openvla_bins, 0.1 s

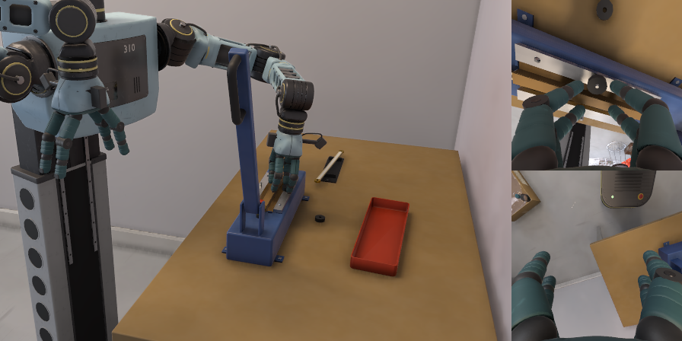R -280 -24 914, -3 92 38, 57 -30 77, 112, tips 19 -66 131, 19 66 131, -19 66 131, -19 -66 131. L 60 30 1342, -15 92 37, 11 38 -92, 31, tips 19 24 131, 19 -24 131, -19 -24 131, -19 24 131. Base. Camera 640, 3 -92 -38

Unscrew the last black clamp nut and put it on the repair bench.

128 128 128 128 128 128 255 128 128 128 128 128 128 128 128 128 128 128 128 129 127 131 127 167 144 71 128 128 128 128 128 128 128 128 128 128 128 128 128 128 128
